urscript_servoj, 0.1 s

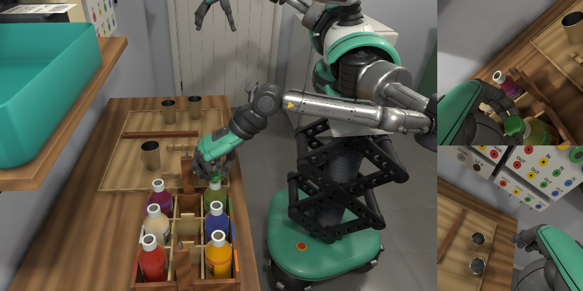R joints 126 25 -76 100 -99 100 -107, 484 -4 371, 0 0 -100, 100 0 0, 96, tips 15 -12 123, 21 106 124, 4 106 125, -13 107 122, -28 104 102. L joints 91 116 -74 119 87 -59 17, 397 503 180, -2 0 -100, -98 -18 2, 20, tips 15 -30 124, 24 -65 125, 5 -65 125, -10 -43 56, -22 -42 51. Torso joints 193. Base. Camera 299 1026 641, 14 -80 -58, -99 -17 0
servoj([2.1960, 0.4379, -1.3318, 1.7427, -1.7335, 1.7479, -1.8742]) # right
rq_move(0) # right
set_thumb([0.015, -0.012, 0.123]) # right
set_index([0.021, 0.106, 0.124]) # right
set_middle([0.004, 0.106, 0.125]) # right
set_ring([-0.013, 0.107, 0.122]) # right
set_little([-0.028, 0.104, 0.102]) # right
servoj([1.5826, 2.0167, -1.2918, 2.0852, 1.5152, -1.0325, 0.3040]) # left
rq_move(201) # left
set_thumb([0.015, -0.030, 0.124]) # left
set_index([0.024, -0.065, 0.125]) # left
set_middle([0.005, -0.065, 0.125]) # left
set_ring([-0.010, -0.043, 0.056]) # left
set_little([-0.022, -0.042, 0.051]) # left
set_torso([0.193])
set_base([0.000, 0.000, 0.0000])

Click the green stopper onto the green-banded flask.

servoj([1.5739, 2.0227, -1.3118, 2.0885, 1.5063, -1.0062, 0.3042]) # left
rq_move(242) # left
set_thumb([0.019, -0.059, 0.112]) # left
set_index([0.022, -0.049, 0.119]) # left
set_middle([0.005, -0.051, 0.119]) # left
set_little([-0.021, -0.042, 0.051]) # left
set_base([0.000, 0.000, -0.0001])
